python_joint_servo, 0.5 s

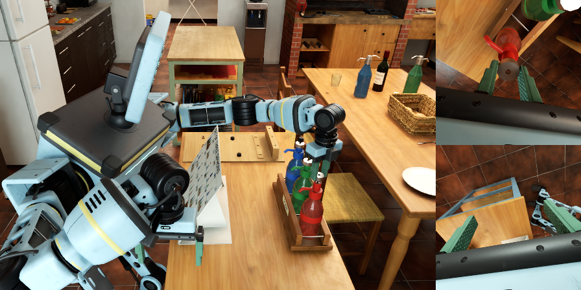R joints 133 58 -75 111 110 -114 -52, 421 -298 359, 0 -1 -100, -94 -34 0, 110. L joints 125 21 -83 44 88 -103 164, 666 254 284, 1 0 -100, 63 77 1, 33. Torso joints 414. Base. Camera 699 -749 941, -31 80 -50, 93 37 2
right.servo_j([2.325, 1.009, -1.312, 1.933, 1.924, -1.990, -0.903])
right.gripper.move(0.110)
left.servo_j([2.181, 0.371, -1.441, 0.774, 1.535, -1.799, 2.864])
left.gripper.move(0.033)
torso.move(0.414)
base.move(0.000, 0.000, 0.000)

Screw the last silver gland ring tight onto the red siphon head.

left.servo_j([2.149, 0.388, -1.437, 0.809, 1.526, -1.774, 2.863])
left.gripper.move(0.023)
